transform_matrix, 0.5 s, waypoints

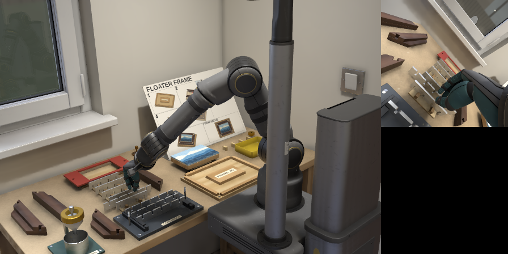R 393 301 66, 9 -1 -100, 100 2 9, 7, tips 13 30 104, 17 49 106, 3 49 105. Base. Camera -700 928 749, 73 -58 -36, -63 -77 -4
matrix: -0.017 0.996 0.090 0.393 1.000 0.018 -0.009 0.301 -0.011 0.090 -0.996 0.066; gripper: 0.007; thumb: 0.013 0.030 0.104; index: 0.017 0.049 0.106; middle: 0.003 0.049 0.105
base: 0.000 0.000 0.000

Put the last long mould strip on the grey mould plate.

matrix: -0.012 0.995 0.102 0.419 1.000 0.012 -0.001 0.306 -0.002 0.102 -0.995 0.055; thumb: 0.013 0.029 0.104; index: 0.017 0.049 0.105; middle: 0.003 0.049 0.104
